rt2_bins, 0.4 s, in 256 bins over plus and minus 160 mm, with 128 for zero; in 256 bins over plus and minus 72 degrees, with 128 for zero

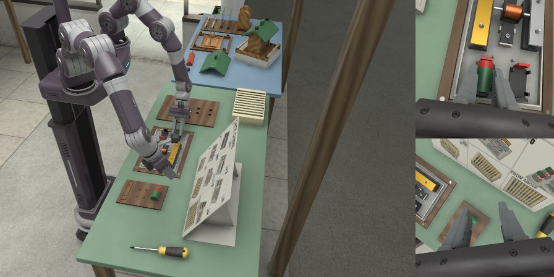R 466 -420 205, 30 30 -91, 70 -71 0, 44. L 400 -25 38, 0 -62 -79, -100 1 0, 25. Base. Camera 701 -1195 1074, -10 74 -66, 98 17 5

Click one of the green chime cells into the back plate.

0 128 128 128 128 128 128 133 128 128 131 128 128 128 189 128 128 128
